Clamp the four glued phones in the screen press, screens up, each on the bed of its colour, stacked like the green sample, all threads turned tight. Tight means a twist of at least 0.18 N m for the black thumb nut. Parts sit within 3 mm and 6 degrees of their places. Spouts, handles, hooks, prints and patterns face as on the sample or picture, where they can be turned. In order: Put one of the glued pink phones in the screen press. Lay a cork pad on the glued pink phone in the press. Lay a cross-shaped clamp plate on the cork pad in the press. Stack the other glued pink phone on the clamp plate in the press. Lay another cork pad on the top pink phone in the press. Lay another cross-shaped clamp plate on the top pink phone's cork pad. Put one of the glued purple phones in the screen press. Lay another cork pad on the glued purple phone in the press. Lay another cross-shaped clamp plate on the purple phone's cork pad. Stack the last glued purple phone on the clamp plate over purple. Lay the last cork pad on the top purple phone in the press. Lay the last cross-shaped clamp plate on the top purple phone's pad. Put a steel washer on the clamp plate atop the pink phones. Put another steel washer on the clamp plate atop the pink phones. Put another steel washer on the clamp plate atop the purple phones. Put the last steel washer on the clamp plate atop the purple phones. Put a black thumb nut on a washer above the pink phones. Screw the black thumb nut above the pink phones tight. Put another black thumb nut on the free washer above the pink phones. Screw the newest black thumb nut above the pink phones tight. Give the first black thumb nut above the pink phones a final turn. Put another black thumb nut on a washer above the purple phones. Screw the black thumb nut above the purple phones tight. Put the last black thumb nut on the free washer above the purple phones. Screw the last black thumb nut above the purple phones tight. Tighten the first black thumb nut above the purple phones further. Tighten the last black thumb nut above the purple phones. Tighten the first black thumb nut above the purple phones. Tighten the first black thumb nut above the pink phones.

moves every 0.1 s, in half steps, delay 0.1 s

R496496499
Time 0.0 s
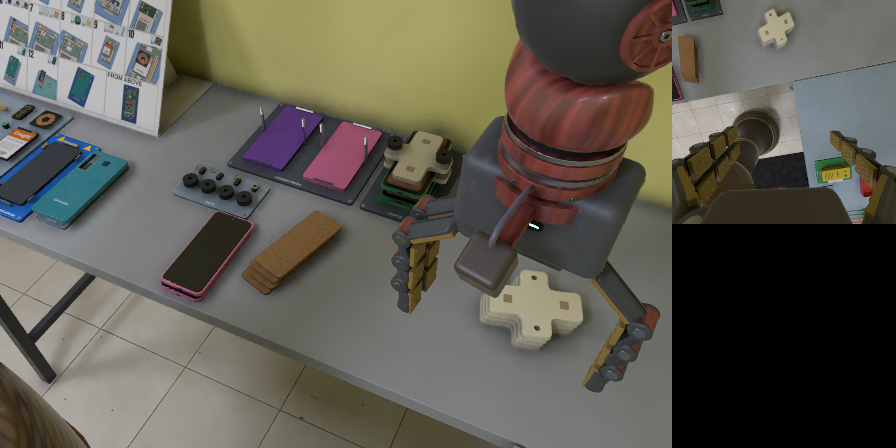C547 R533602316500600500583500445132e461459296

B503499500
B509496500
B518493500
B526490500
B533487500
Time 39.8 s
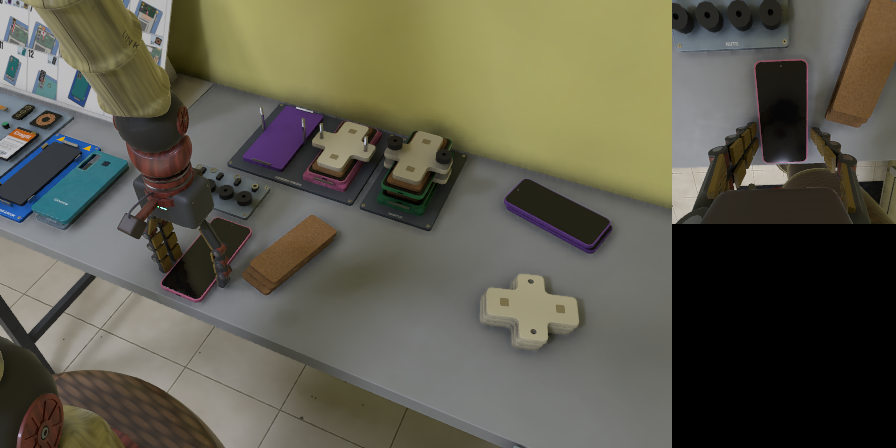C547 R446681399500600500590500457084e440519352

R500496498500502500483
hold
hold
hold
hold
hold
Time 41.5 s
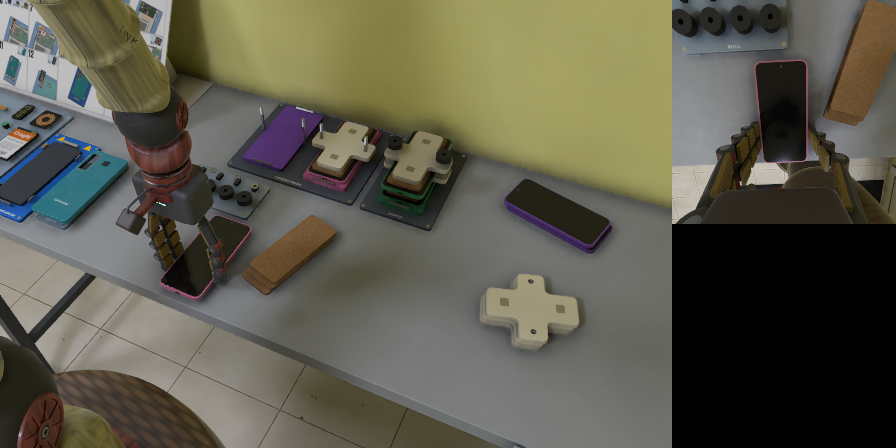C547 R446678399500600500590500457073e440518350

R516422513
R536416536
R556424556
R572450576
R581476586
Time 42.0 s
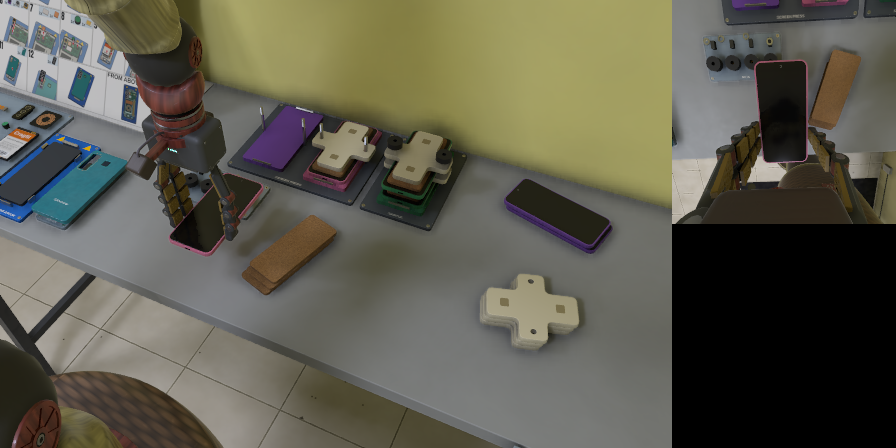C547 R452662405499600500590501457073e441511342

R584492588
R586494589
R587494587
R587494587
R585496586
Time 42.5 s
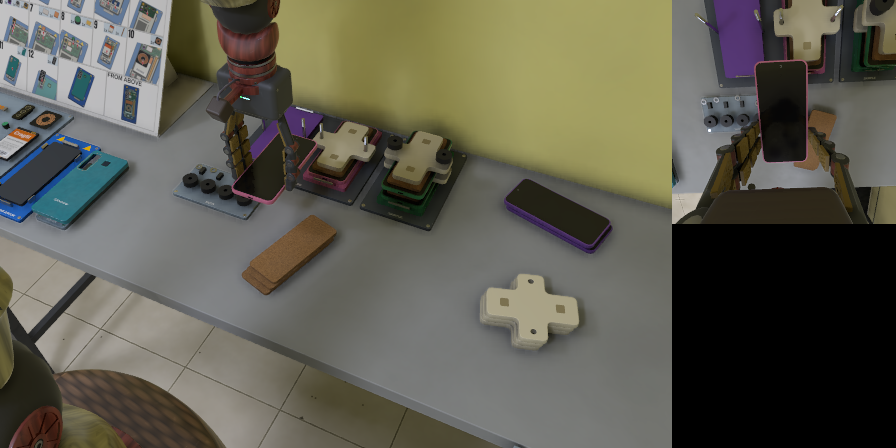C547 R474659430499600499590501457073e451518356

R585496586
R579498581
R572498576
R561502561
R547504548
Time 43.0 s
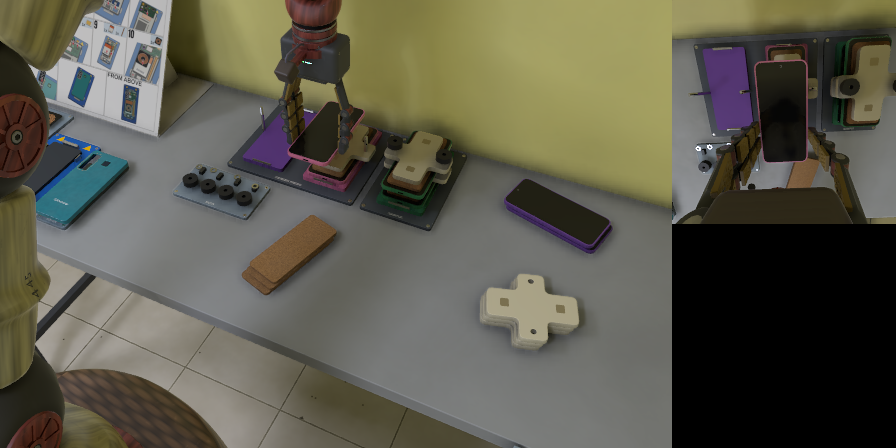C547 R494660451499600499590500457073e462530370

R527508526
R512506511
R502502500
R500498498
hold
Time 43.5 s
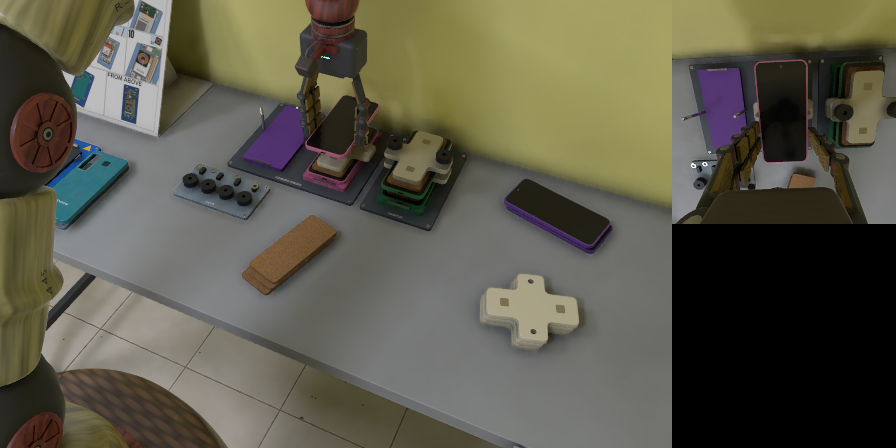C547 R499662457500600500590500457073e465536375

hold
hold
R499500496
R499506496
R499518496
R500526498
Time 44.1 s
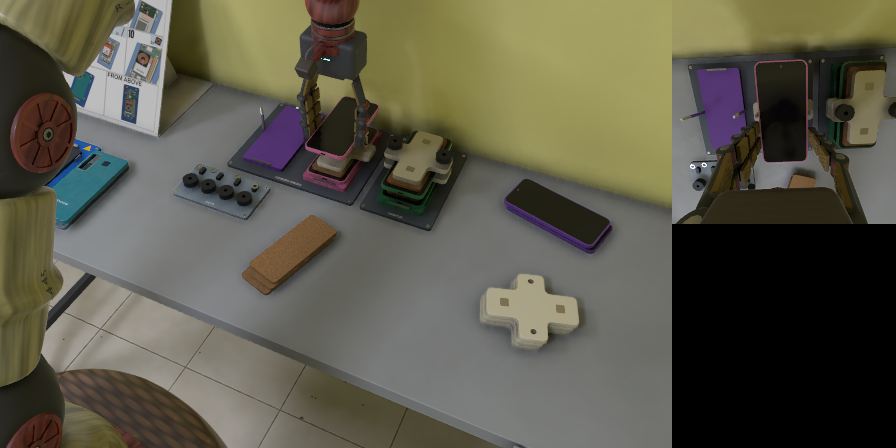C547 R499663457500600500590500457073e465536375

R501530496
R500526498
R500516498
R498508498500500500510
R499502496
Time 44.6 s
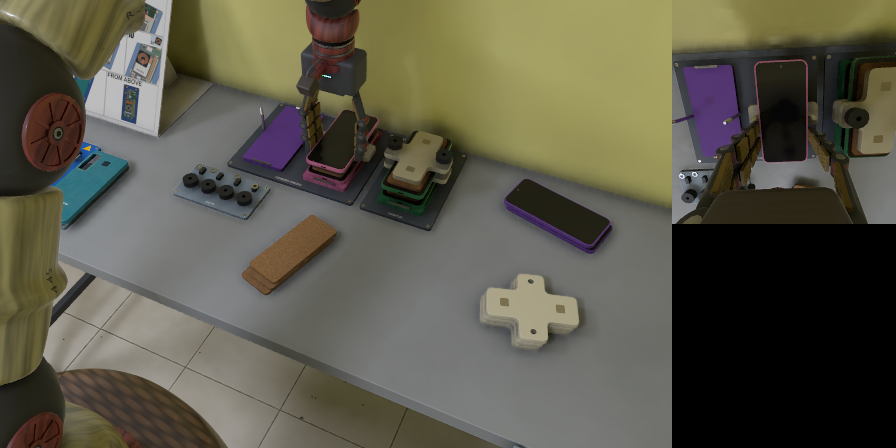C547 R499671457500600500590500457073e466540378

hold
hold
hold
Re504502511
hold
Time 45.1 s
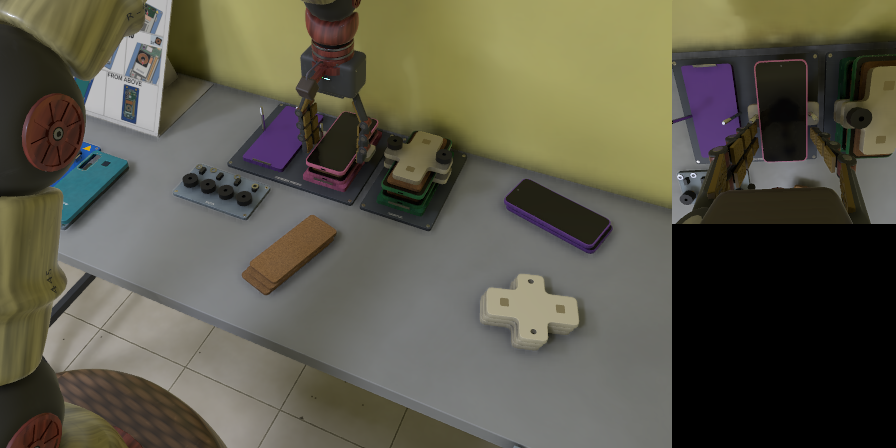C547 R499671457500600500590500457083e466541378

hold
hold
hold
R500486498
R501474496
R496454487
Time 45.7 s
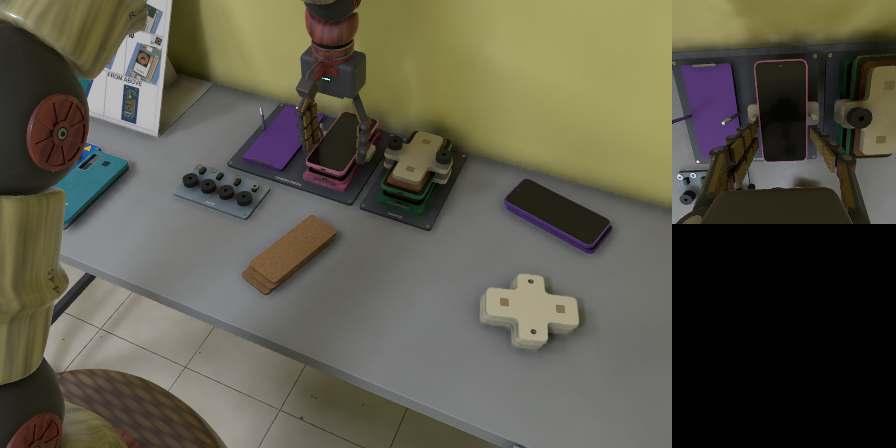C547 R499671457500600500590500457083e467540378

R489442471502502500500
R475444440502508500500
R464458407500514500486
R454480383498520500500
R452492376500524500500
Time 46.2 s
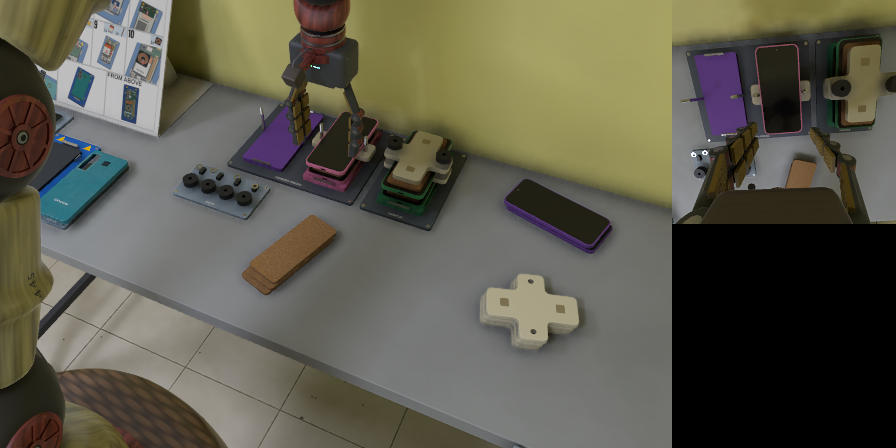C547 R495660446500600501588500452083e462528368

R448506373500526502500
R448512375498526502500
R451520380498522502500
R455526391498516500500
R464532413
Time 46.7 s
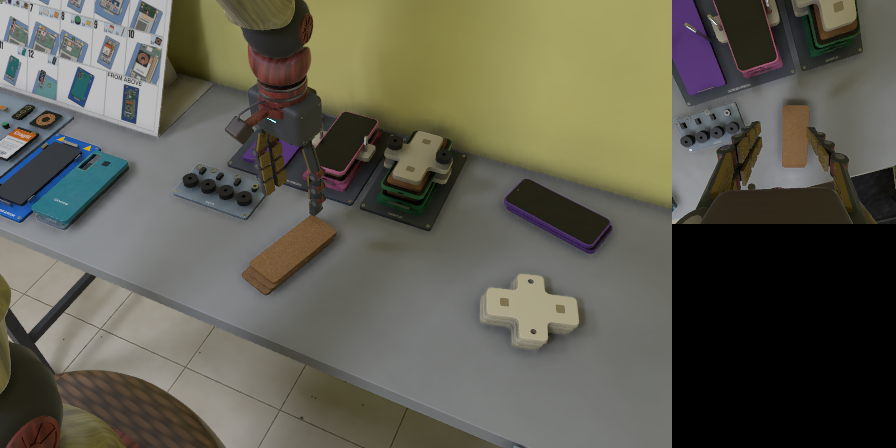C547 R482662416500600501576501435069e455516350

R476534438
R488532467498500502500
R497522485
R499510496
R499502496
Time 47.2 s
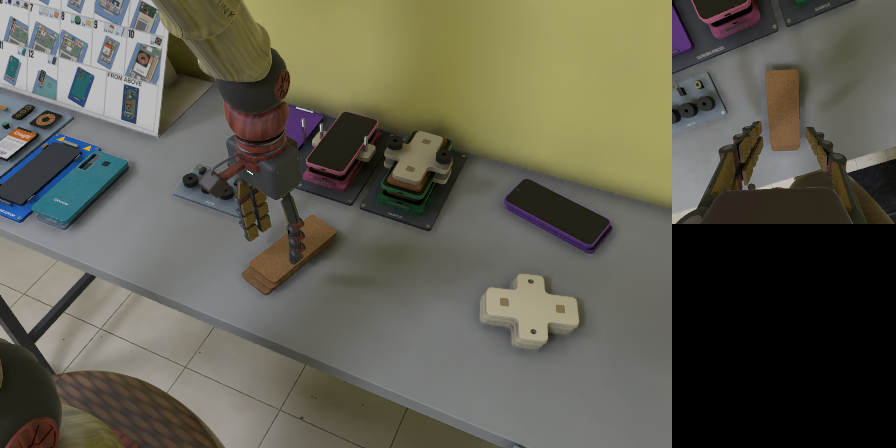C547 R477670402500600501573500432069e454516347

hold
hold
hold
R502504498
R502512498
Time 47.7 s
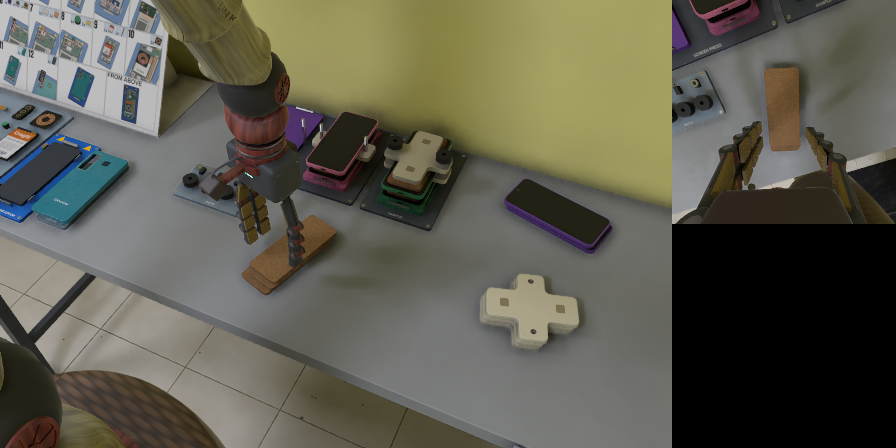C547 R477671402500600500574500432069e454516347

R500520498
R500524498
R500520498
R501514496
R500506498
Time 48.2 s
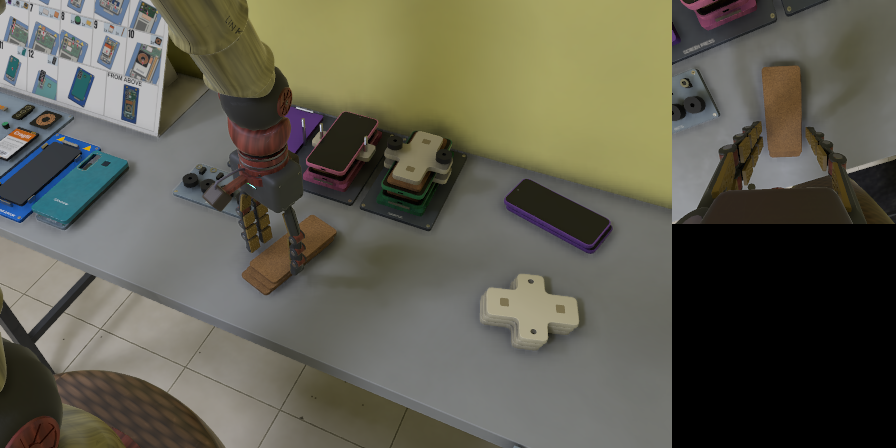C547 R477676402500600500573500432070e456519351

hold
hold
R500496498500500500485
hold
hold
hold
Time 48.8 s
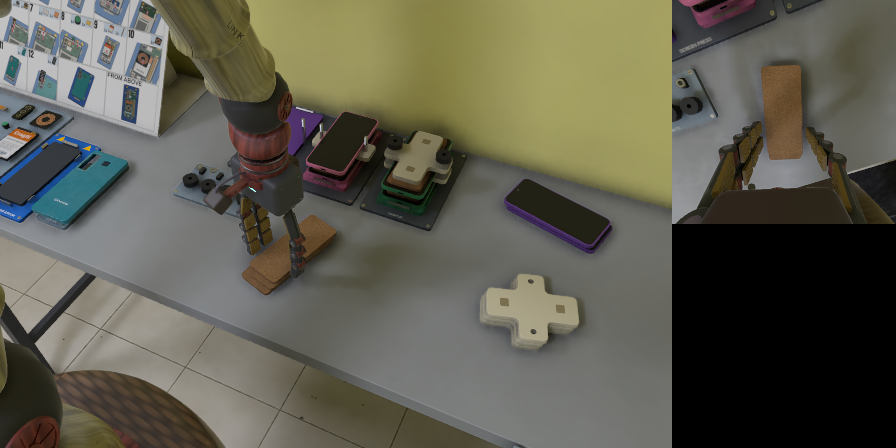C547 R477677402500600500573500432069e456520351

hold
hold
hold
hold
R501490496
R501482496
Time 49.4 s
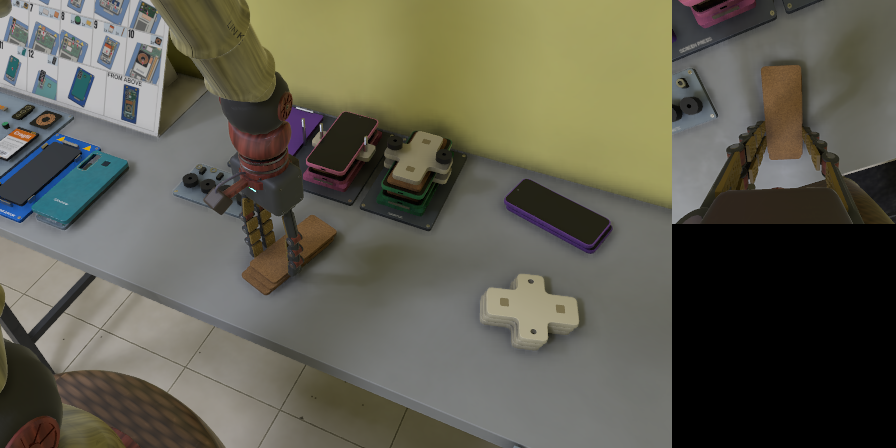C547 R477677402500600500573500432057e456520351

R500466498
R501452504
R509434518
R517424536502496500500
R530434565500490500500
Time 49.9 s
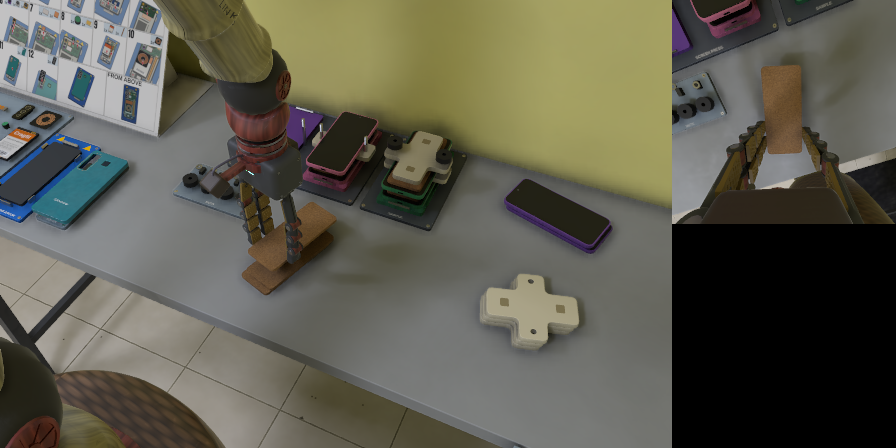C547 R477669404500600500574500432057e454515346

R541454592500482500500
R547478610498476500500
R548490614500474500500
R547496611502474500500
R548496608502476500500
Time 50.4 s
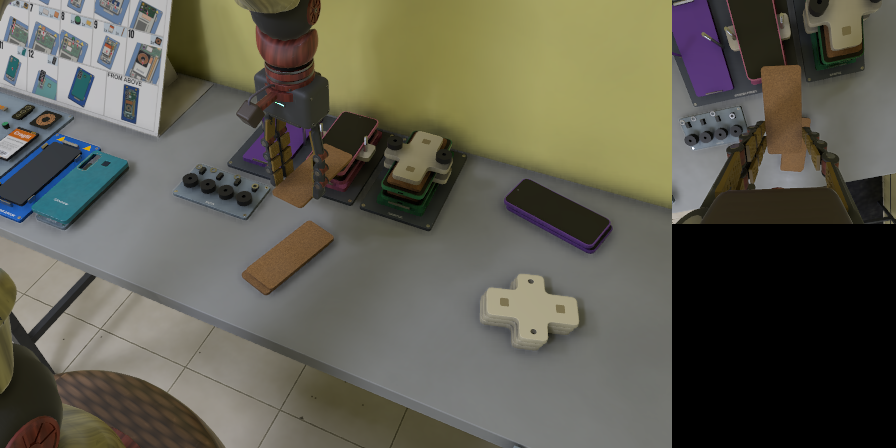C547 R487659426500600500583500445057e457519355

R545498601502482498500
R540500594502488498500
R532502576
R525506556
R516508532
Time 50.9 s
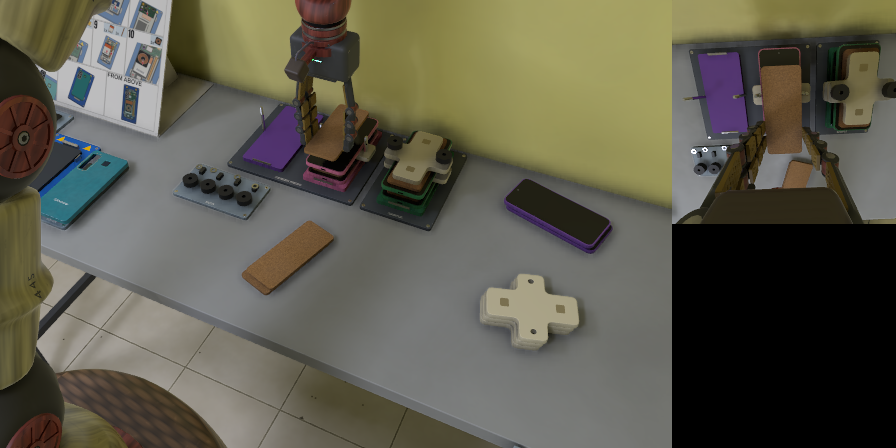C547 R497659452500600500590500457057e464531371

R508510512
hold
R500498498
hold
hold
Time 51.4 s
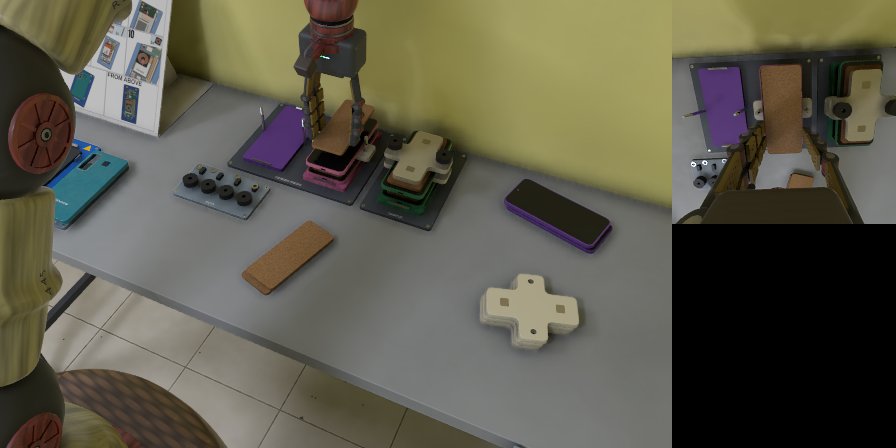C547 R499661456500600500590500457057e465535374

R498502498
R498506498
R498516498
R498520498
R499524496
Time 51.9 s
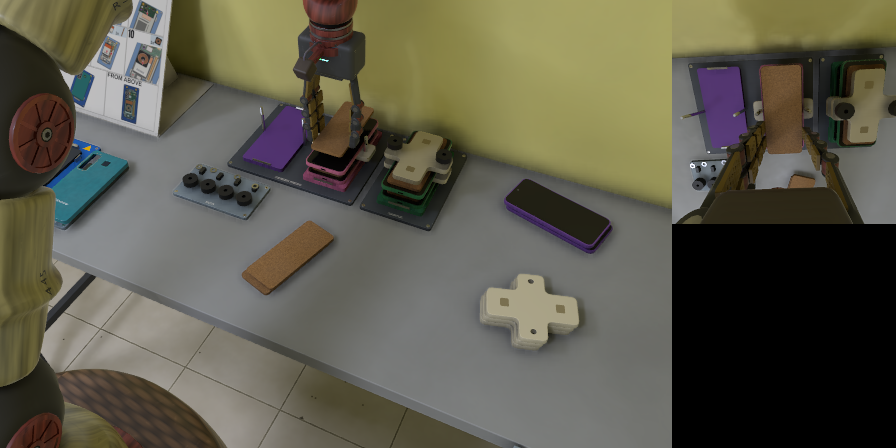C547 R499663457500600501590500457057e465536375

R501520496
R501514496
R500506498500500502510
R500500498
R500498498500500500500
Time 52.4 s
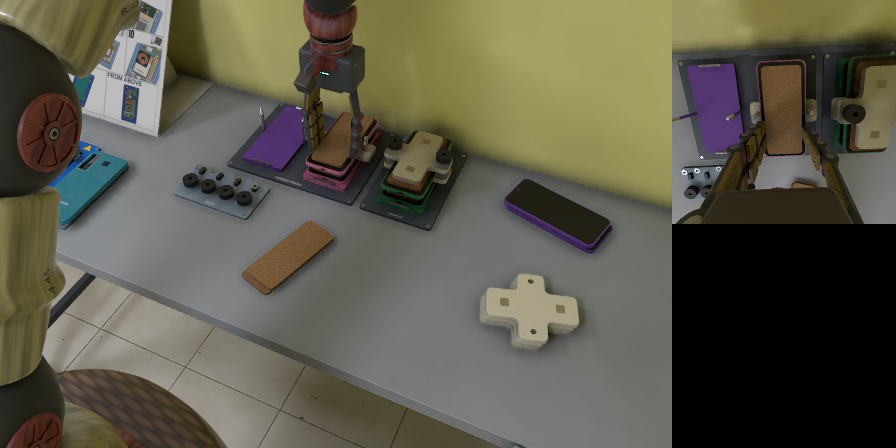C547 R499668456500600500590500457057e466538377

hold
hold
hold
R501496496
hold
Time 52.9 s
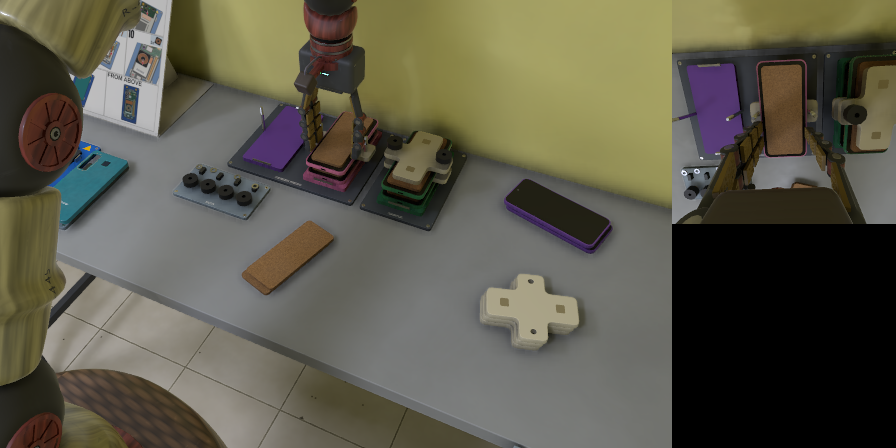C547 R499669457500600500590500457067e466539377

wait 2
R500488498
R503476496
R509460486
R520454469500502500500
R540460443500510500500
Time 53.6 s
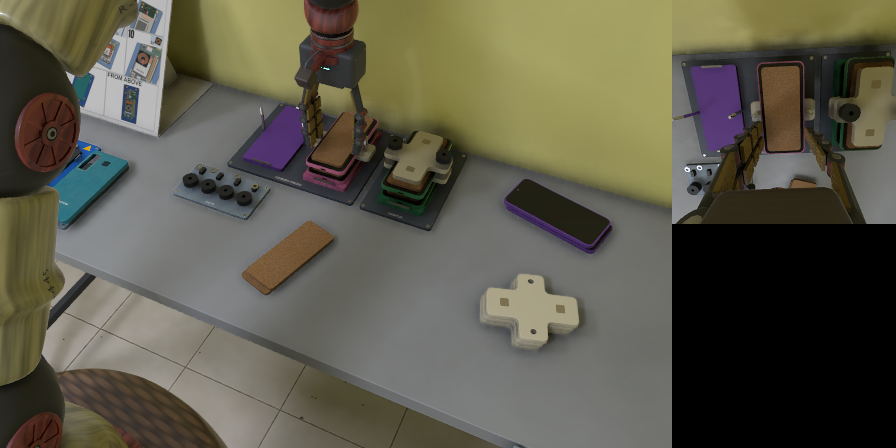C547 R499666456500600500590500457067e466536375

R557474420500520500491
R569488402500538500500
R574496397500552500500
R574500395500564500500
R574500395498570500500
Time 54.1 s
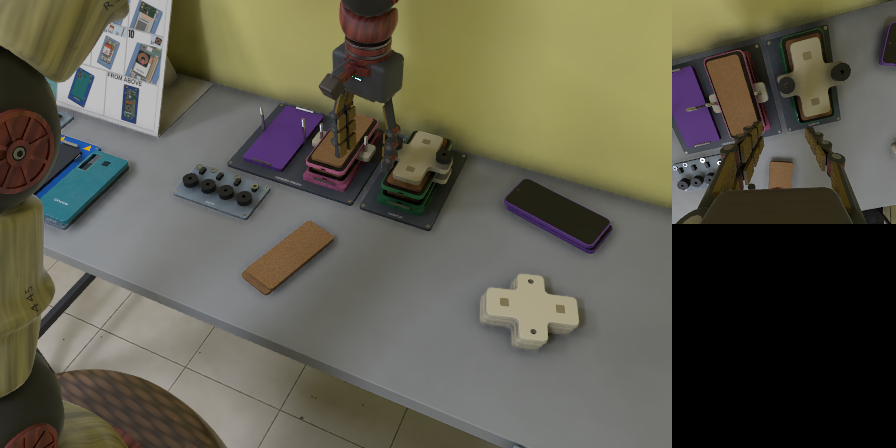C547 R513660437500600501577501437066e471528363

R574500395498574500500
R575502393498576500500
R577502393500574500500
R576500395500572498500
R575500393498564500500
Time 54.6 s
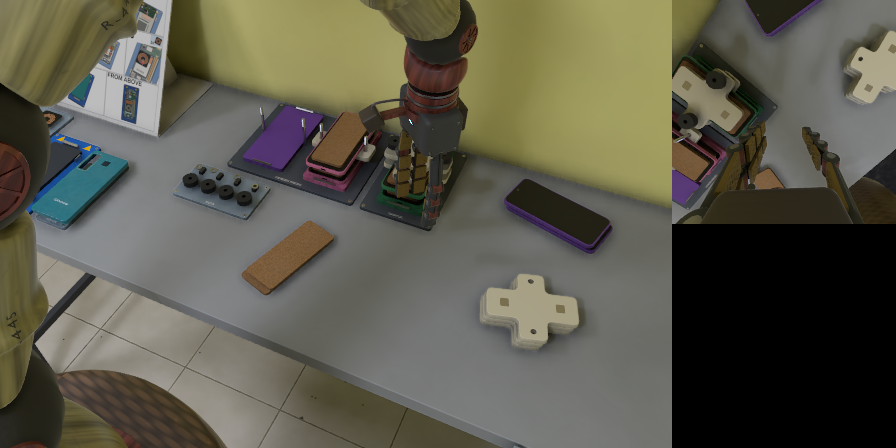C547 R533661411500600501525501403058e480524350

R574502395498554500500
R571506402498536500500
R563512409498520500500
R549520428
R535524448498502498500
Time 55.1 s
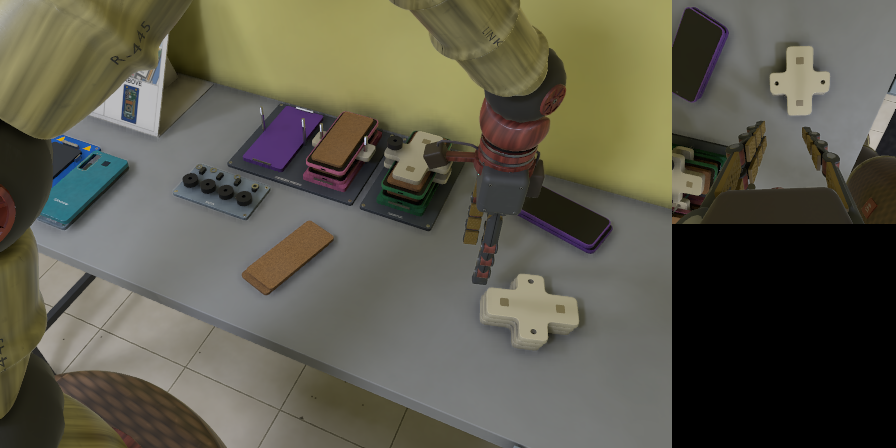C547 R549663388499600501485501401058e489524339

R518524473
R506518489
hold
hold
hold
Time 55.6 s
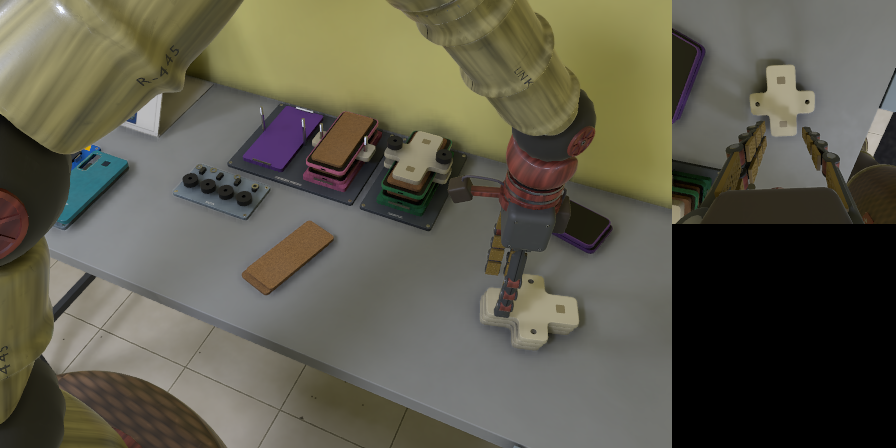C547 R556669379500600501483501401058e493527337

hold
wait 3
R496498501
R494498501
hold
hold
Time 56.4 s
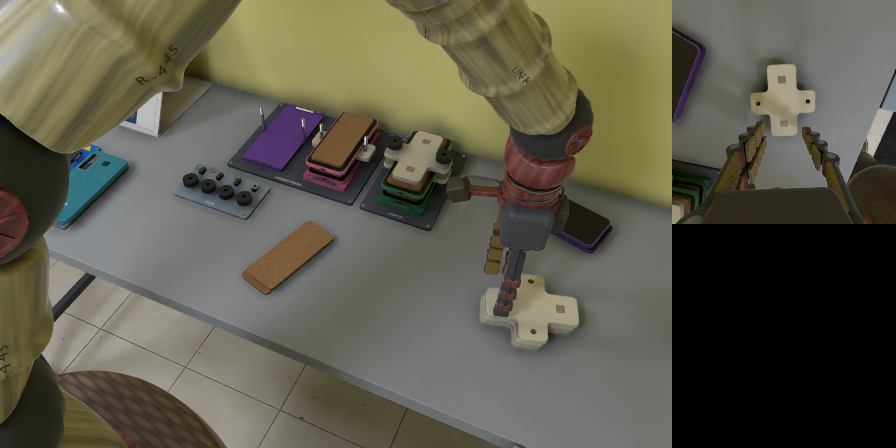C547 R556669379500600501483501401058e493527338

R498496500
hold
R498498500
R498506500
R498514498
R498522498
R500522498
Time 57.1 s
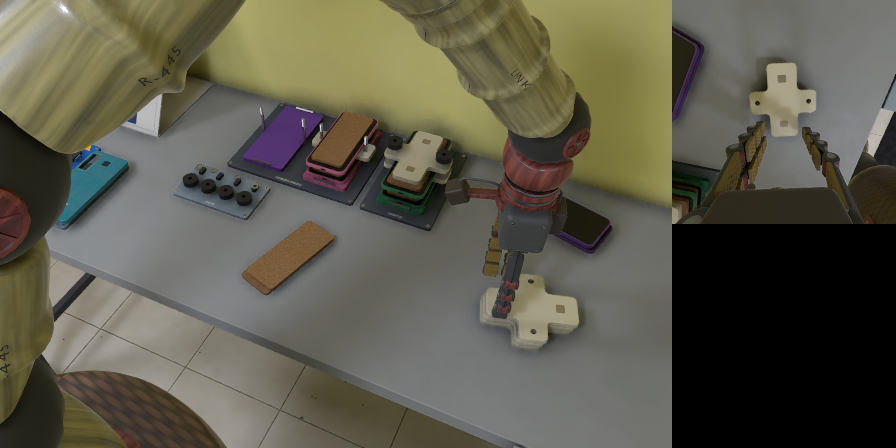C547 R556670379500600501483501401058e494528338

R498518500
R498510500
hold
R498498500
R498496500500500500485
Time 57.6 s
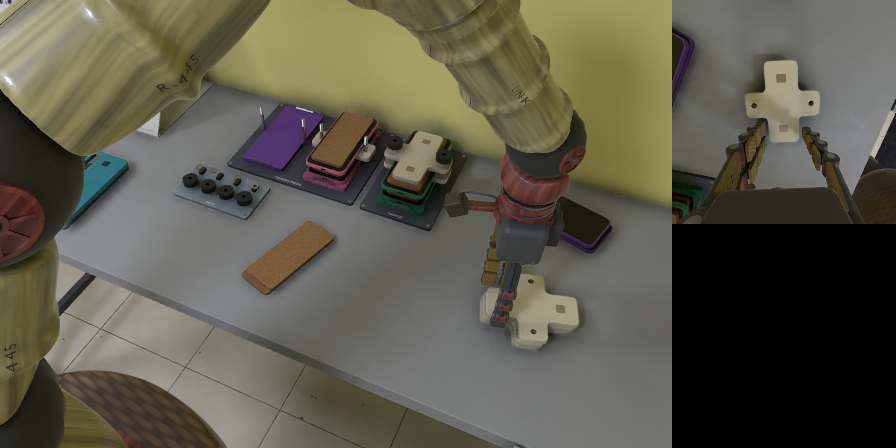C547 R556675379500600501483501401058e496530339

hold
hold
hold
hold
hold
hold
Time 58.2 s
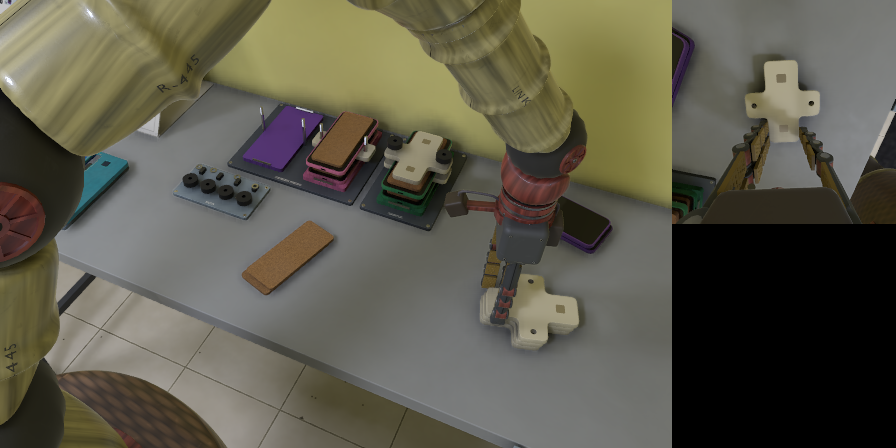C547 R556675379500600501483501401048e496530339

hold
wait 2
R498490500
R498482500
R498462502
R490444508500498500500
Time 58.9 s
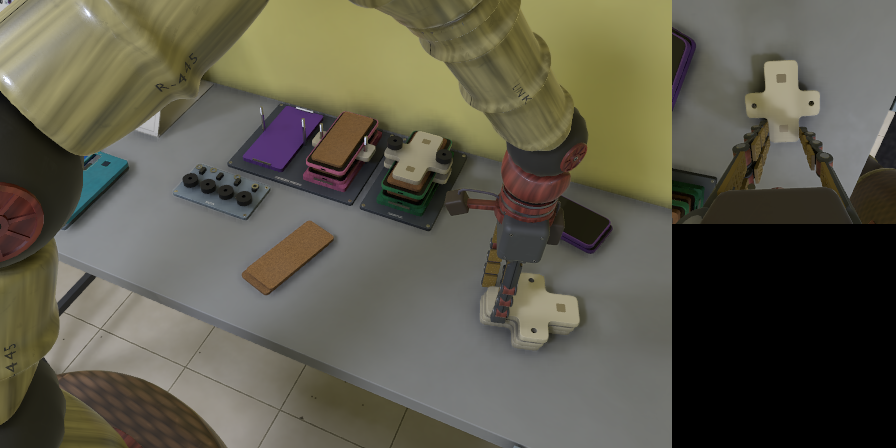C547 R556674379500600501483501401047e495529339

R476430528500492498500
R457430551500484500500
R438448577500468500500
R426470595500452500500
R418490604500436500500
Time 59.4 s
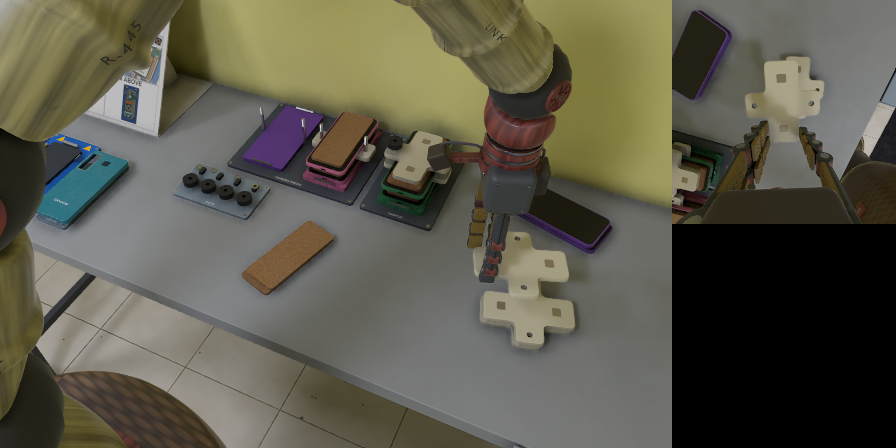C547 R549659388501600501495501400047e486522339

R418494604500428500500
R416496603500424502500
R416496603502422502500
R418496604502424502500
R418496602502426500500
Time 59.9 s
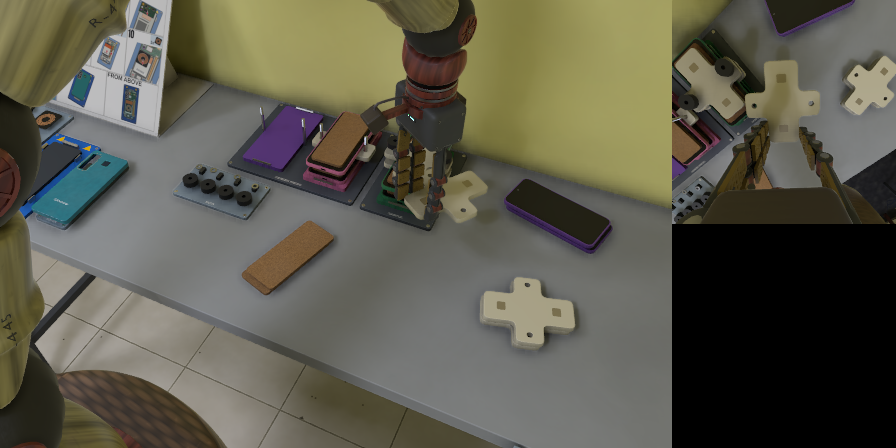C547 R528658415500600500552500415047e477523351

R418498604502432500500
R418498602502442500500
R423498599502460500500
R428500592502478500500
R442502576502490500500
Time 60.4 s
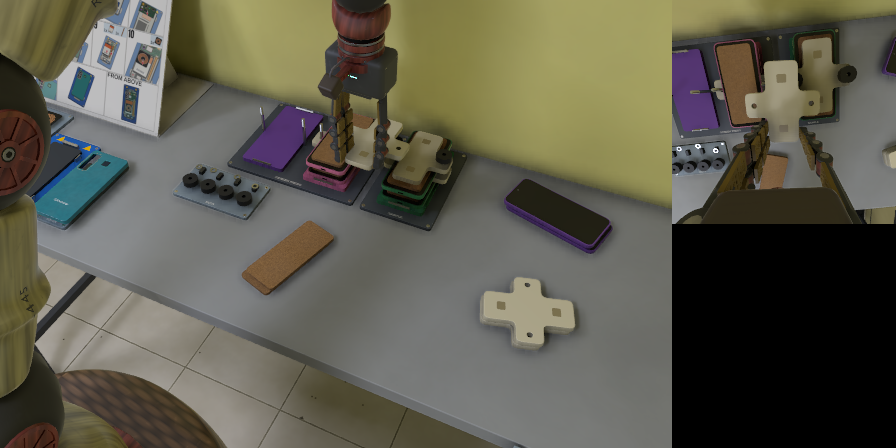C547 R507658440501600500588499453047e468528365

R456506556
R473510531
R487510514
hold
hold
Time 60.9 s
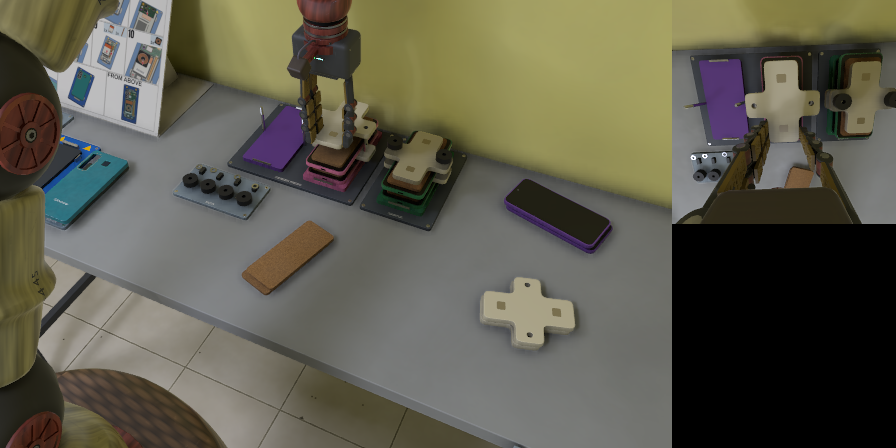C547 R497661453501600500590499457047e464533372

hold
hold
R500498498
hold
hold
hold
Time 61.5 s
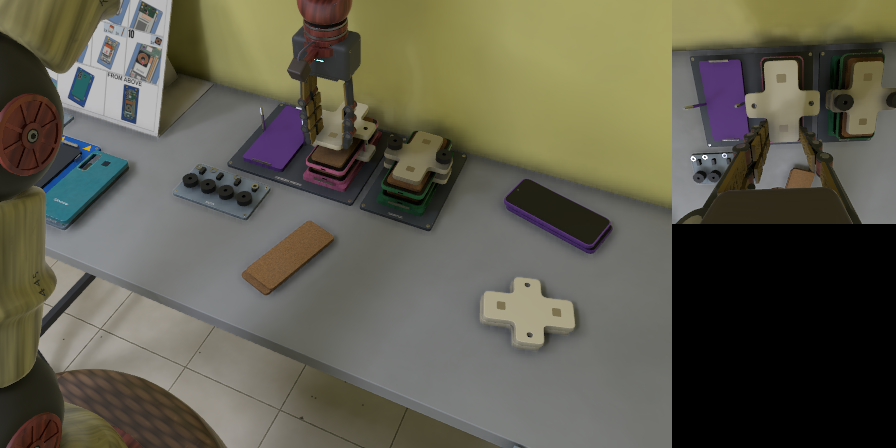C547 R497661454501600500590500457047e464533373

hold
hold
R501496494
R503496495
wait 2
R501496496
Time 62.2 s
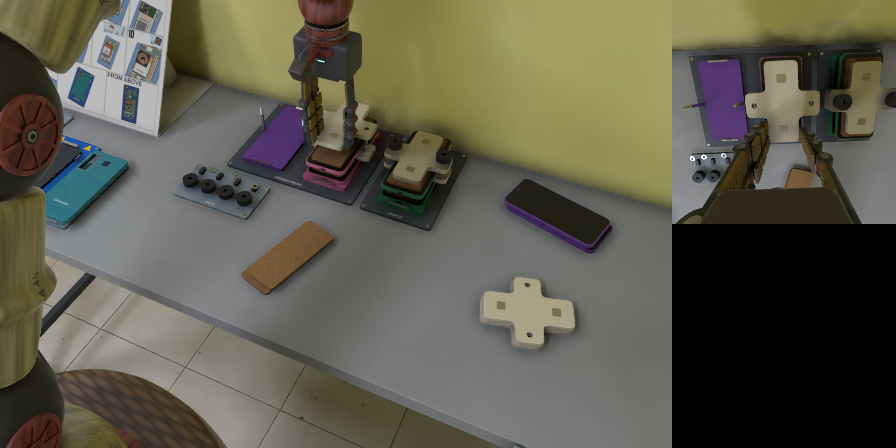C547 R497661453501600500590500457047e464533372

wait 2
R499500496
R499504496500502502500
R499508496
R500508498
R498508498
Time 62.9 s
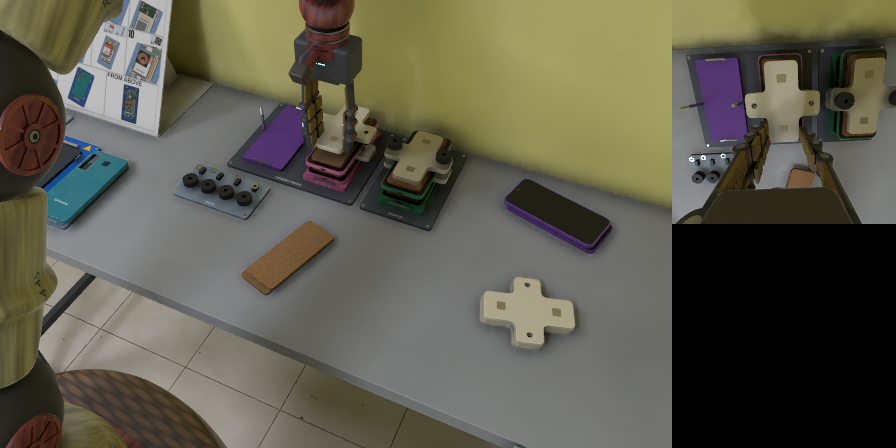C547 R497663453500600500590500456047e464533373

R498506498
R499508496
R501508496
R501508496
R500506498
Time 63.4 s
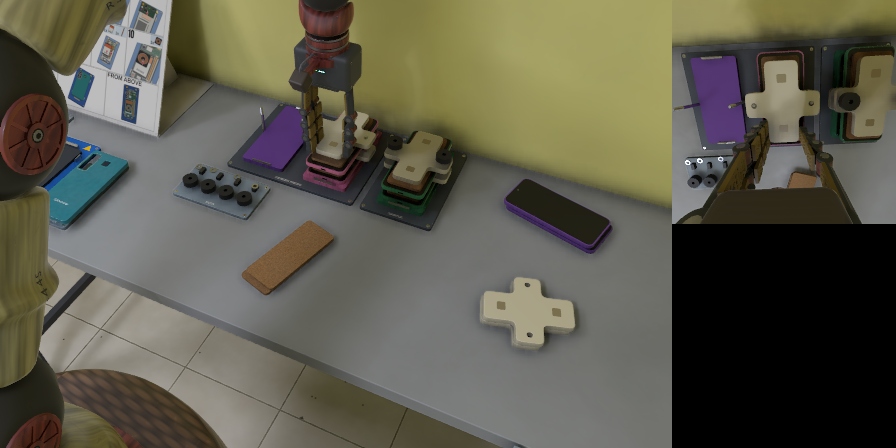C547 R497665453500600500590500456047e465535374

R500504498
hold
hold
hold
R501496496500500500510
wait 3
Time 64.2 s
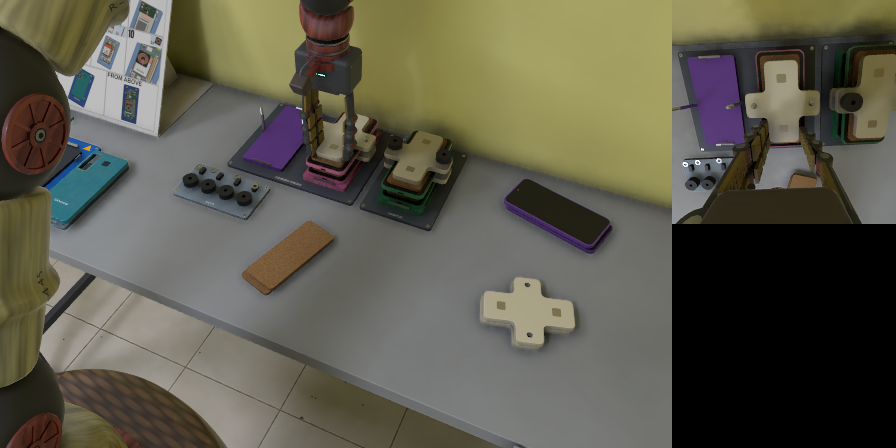C547 R497667453500600500590500456047e465536374

hold
hold
hold
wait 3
R500488498
R503478496
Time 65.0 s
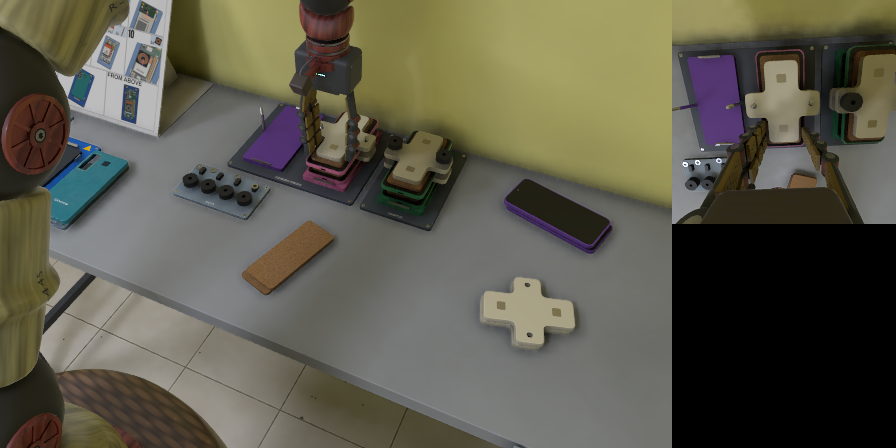C547 R497667453500600500590500456057e465536374

R512462492
R526454483
R553452468
R579458455500498500528
R599468444500488500500
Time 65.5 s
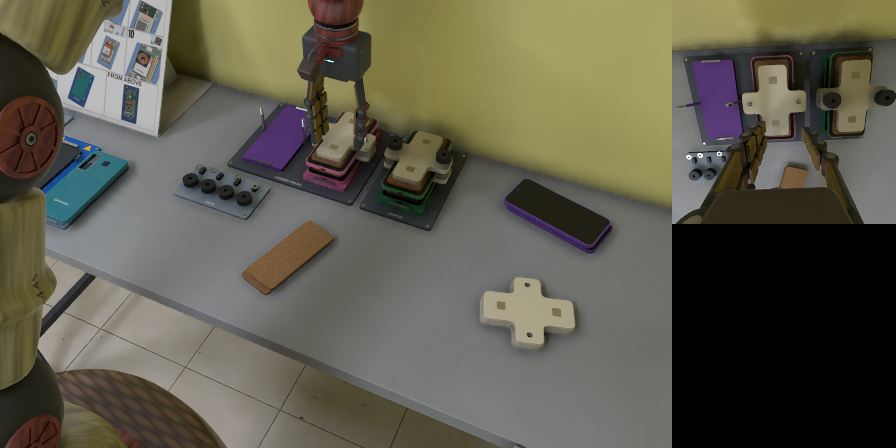C547 R502659450500600500590500457057e466532370

R607476444500476500500
R613486445500460500500
R615490448500448498500
R618496452500436498500
R619500457500430498500
